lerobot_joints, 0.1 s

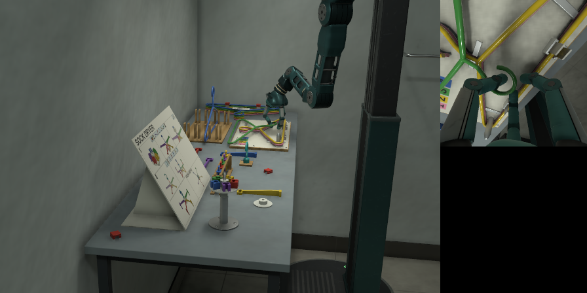R joints 67 6 101 34 -89 121, 276 -305 893, -3 2 -100, -100 4 3, 27, tips 0 -22 153, 19 11 153, -19 11 153. Torso joints 783. Base. Camera 278 2037 1528, 10 -95 -30, -99 -11 1
{"j1.pos": 66.8, "j2.pos": 6.3, "j3.pos": 100.8, "j4.pos": 34.5, "j5.pos": -89.0, "j6.pos": 121.0, "grip.pos": 18, "thumb_x.pos": 0.0, "thumb_y.pos": -21.8, "thumb_z.pos": 152.7, "index_x.pos": 19.2, "index_y.pos": 11.1, "index_z.pos": 152.9, "middle_x.pos": -19.0, "middle_y.pos": 11.0, "middle_z.pos": 152.7, "t1.pos": 783.4, "forward.pos": 0.0, "left.pos": 0.0, "turn_left.pos": 0.0}

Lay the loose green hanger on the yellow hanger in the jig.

{"j1.pos": 66.7, "j2.pos": 6.6, "j3.pos": 102.3, "j4.pos": 34.5, "j5.pos": -90.4, "j6.pos": 122.1, "grip.pos": 19, "thumb_x.pos": 0.0, "thumb_y.pos": -22.9, "thumb_z.pos": 152.7, "index_x.pos": 20.1, "index_y.pos": 11.9, "index_z.pos": 152.9, "middle_x.pos": -20.2, "middle_y.pos": 11.3, "middle_z.pos": 152.6, "t1.pos": 783.5, "forward.pos": 0.1, "left.pos": 0.0, "turn_left.pos": 0.0}
